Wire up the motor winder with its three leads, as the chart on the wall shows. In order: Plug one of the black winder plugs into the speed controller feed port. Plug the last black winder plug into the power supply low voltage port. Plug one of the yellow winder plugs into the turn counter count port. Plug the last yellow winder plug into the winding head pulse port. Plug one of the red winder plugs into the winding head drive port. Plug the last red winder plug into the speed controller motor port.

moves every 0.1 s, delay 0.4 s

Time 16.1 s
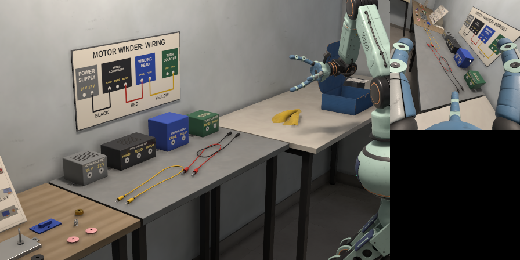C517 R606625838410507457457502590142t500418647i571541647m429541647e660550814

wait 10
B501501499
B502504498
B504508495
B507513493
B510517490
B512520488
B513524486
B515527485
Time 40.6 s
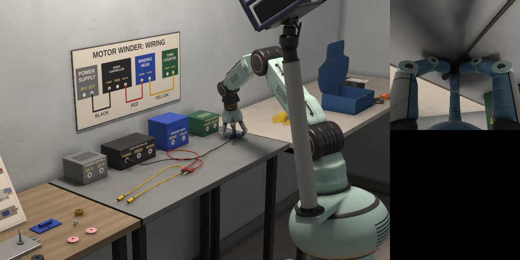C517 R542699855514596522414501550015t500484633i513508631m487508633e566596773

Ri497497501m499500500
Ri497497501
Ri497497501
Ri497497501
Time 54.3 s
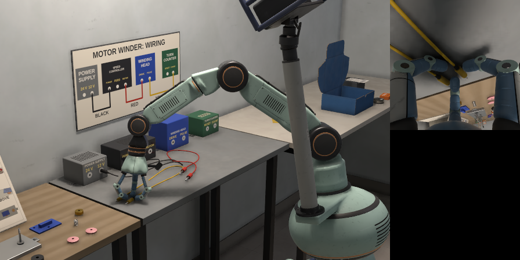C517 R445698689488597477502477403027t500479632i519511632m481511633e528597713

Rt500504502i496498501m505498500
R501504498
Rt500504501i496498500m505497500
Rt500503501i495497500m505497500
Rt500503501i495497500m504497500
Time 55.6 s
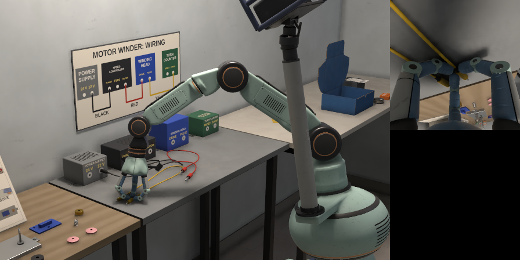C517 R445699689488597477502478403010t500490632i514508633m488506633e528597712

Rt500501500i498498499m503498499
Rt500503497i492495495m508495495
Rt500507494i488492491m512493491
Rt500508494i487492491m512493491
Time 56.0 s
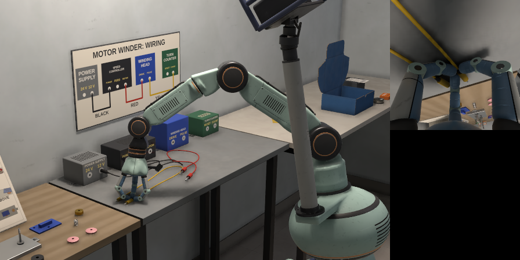C517 R445699689488597477502477403007t500495632i514508633m488507633e528597712

hold
hold
R500499500
R500496500
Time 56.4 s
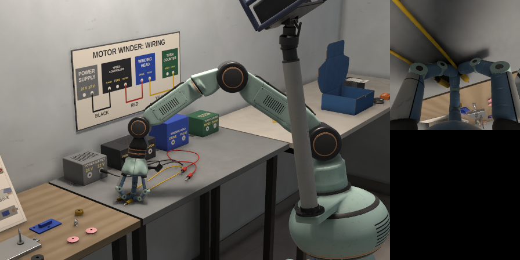C517 R445699689488597477502477403002t500497631i512508632m491505631e528597712

R500491500t500507495i490493493m510495493
R500487499t500505497i492495495m508496495
R500484499
R500483500
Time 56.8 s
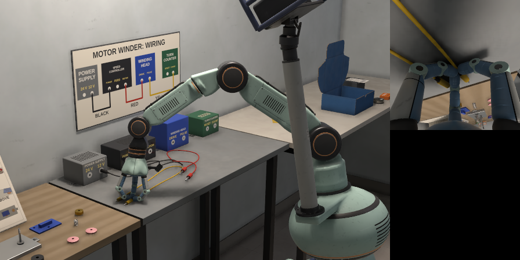C517 R445699689489597477502477403002t500497631i511507632m491505631e528597712

R500485501t500506496i491494494
R500489500
R500495500
R500498500
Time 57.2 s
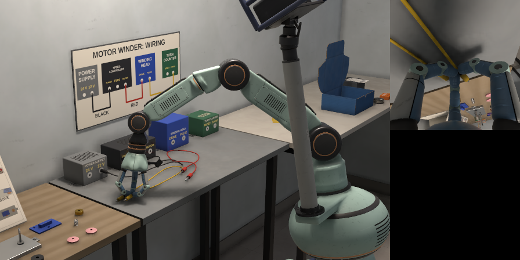C517 R445693689488597477502477403002t500496632i512507632m491505632e530594712

hold
hold
R504498508500502500500
R509496517500505500500
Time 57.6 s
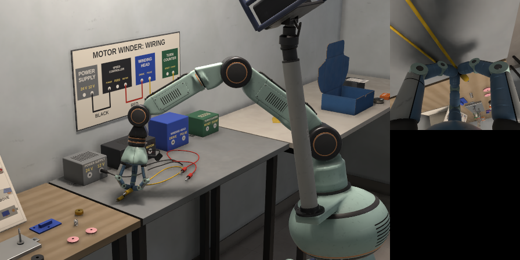C517 R445689689488597477502477403002t500497632i512507632m491505632e531593712

R515494528500508500500
R520492538500511500500
R525491548500513500500
R528492554500515500500i490494493m509495493
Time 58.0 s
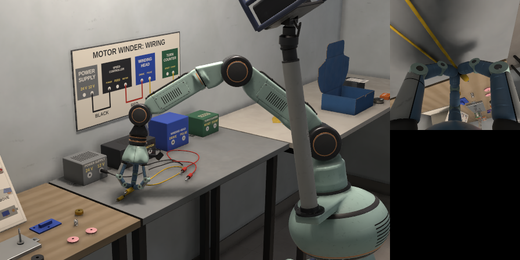C517 R447688692488597477499477403002t500497632i512507632m491505632e533591714

R529494555500516500500i491494494m509496494
R529496555500516499500t500507495i490494493m510495493
R530497557500516499500i489493492m511494492
R529497557500516500500t500509494i488492491m512494491
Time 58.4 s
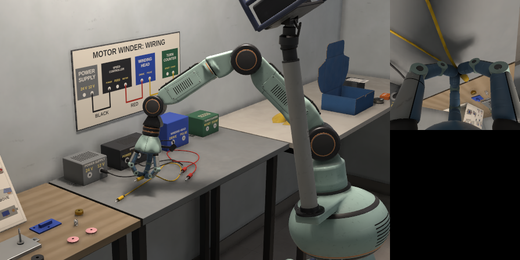C517 R457685713483596480480476405002t500497632i512507632m491505632e544582722

R529498556500516500500t500508495i489493492m511494492
R529498556500516500500t500509494i488492491m512493491
R530498558501516499500t500507494i489493492m511494492
R530499557501516499500t500507495i490493493m510495493
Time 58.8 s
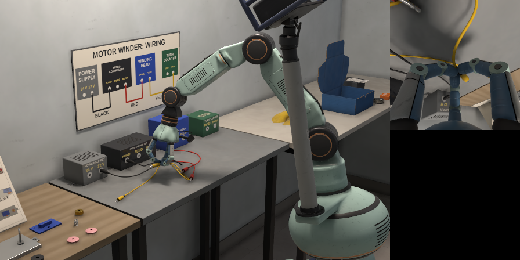C517 R470683738478596484457475413002t500497632i511507632m491505632e555576730

R531499557500517500500t500508494i489493492m511494492
R530499556500516500500i488492491m512493491
R530500557501516500500t500509493i487492490m513493490
R529501556501516500500
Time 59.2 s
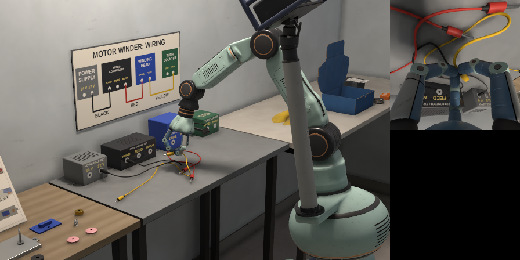C517 R483682763474596489437475426002t500497632i511507633m491505632e562573735

R529501556501517500500
R530502557501517499500
R530502557501516500500
R530503557501516500500
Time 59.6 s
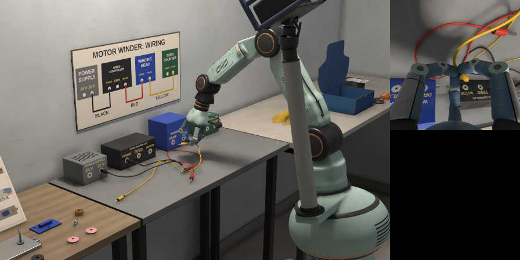C517 R496682788472596496421474444002t500497632i511507633m491505632e566573742

R530502556501517500500
R530503556501517500500
R529504556501516500500
R528506555501516500500
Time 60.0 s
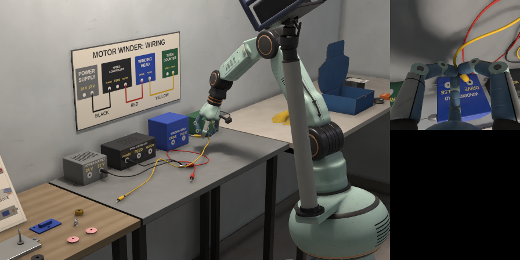C517 R509683814471596503410474465002t500497632i511507633m491505632e569577751

R527509552501515500500
R525512547501514500500
R521512539501512500500
R516511530501509500500
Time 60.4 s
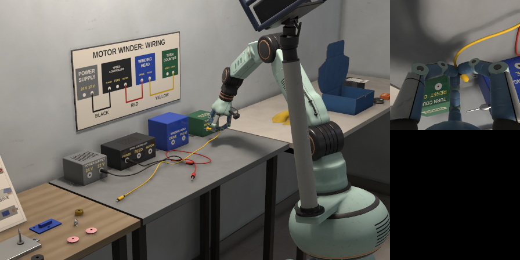C517 R522685839473596510404474489002t500497632i511507633m491505632e571584763

R511509521501506500500t500508494i489493492m511494492
R506506513501504500500t500506495i491494493m509495493
R503503506
hold
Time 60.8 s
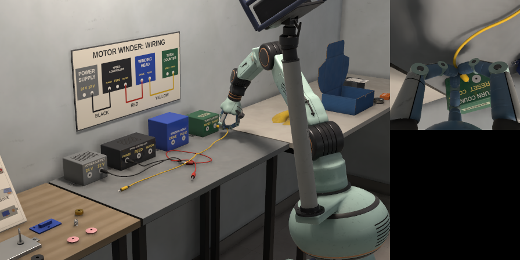C517 R532690857475596515404474507002t500497632i511507633m491505632e573592773

hold
R497500505500501500500
R494500509499501499500
R493501508499501499500
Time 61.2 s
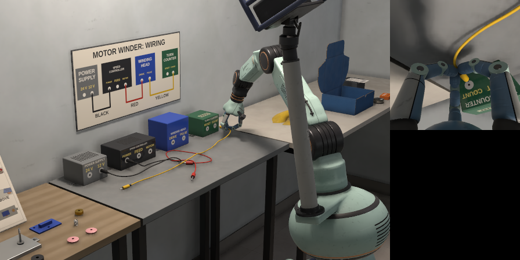C517 R534692860476596517404474510002t500497632i511507633m491505632e573595775

R494500506
R495500504
R496500503501500502500
R496500503503500504500
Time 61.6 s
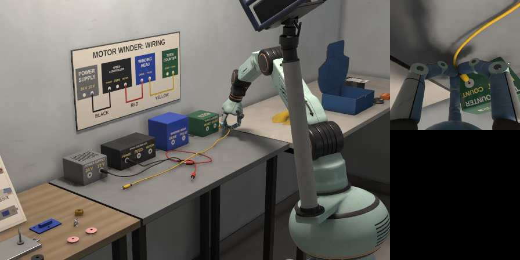C517 R532692863477596516404475511002t500497632i511507633m491505632e572598777

R496499503505500507500
R496499503507500510500
R496500503508500512500t500508495i489494492m510495493
R496499504508500511500t500509494i488493491m512494492
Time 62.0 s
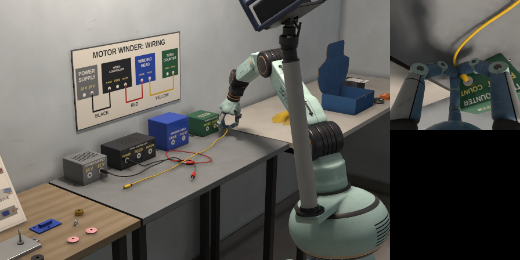C517 R530692864474595518405472511002t500497632i511507633m491505632e572598778

R497499504506500508500t500510493i486493490m512494491
R495499505504500505500
R492500506503500504500
R491499507
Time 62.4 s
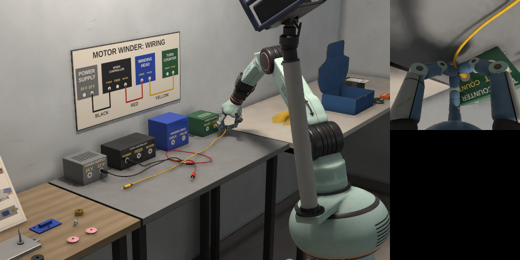C517 R528691866460587528410457507002t500496632i512506633m492504632e574594776

R490500507
R492499506
hold
hold
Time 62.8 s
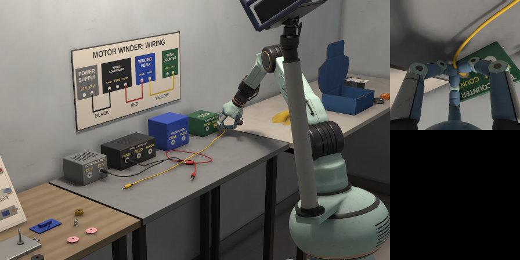C517 R527691867455584531413451505002t500495632i513505633m492503632e575595776

R496500502i485495490
R500499500t500505495i490498493m506499494
R503498497t500493499i499503498m497505499
R506496495t500484501i505506500m490508501
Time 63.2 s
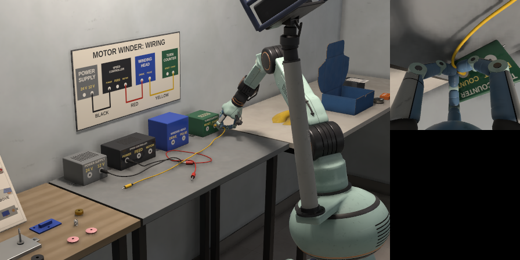C517 R527691867455584531413451505003t500494633i514504633m492502632e575595776

R510490492t500483502i507507500m489507502
R512485489500499499500t500489500i506505501m492505502
R506482480500495497500t500497499
R496482470501490494500
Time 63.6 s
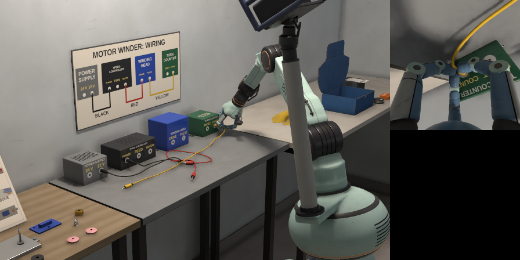C517 R528690866455584531413451505010t500488632i513507631m489506631e575593775

R482488459504484491500
R471496451506478488500
R465499448507476488500
R464499447509475489500
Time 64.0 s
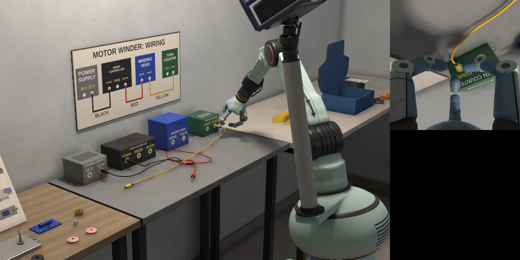C517 R530683857456585529411455497028t500477632i519511632m481511633e577585767

R464499446510475490500
R465499447510476491500
R465499447509476493500
R465500448508476495500
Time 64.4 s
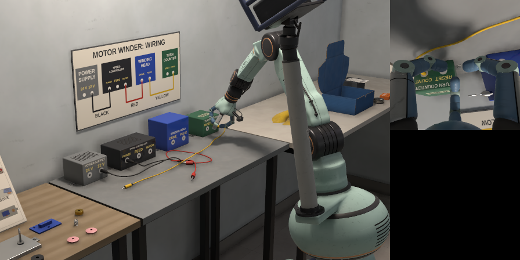C517 R516682835462589525412473461028t500478632i519511632m481511633e572577754

R465500448507476496500
R465500447506474497500
R466499448504474497500
R465500448503474497500
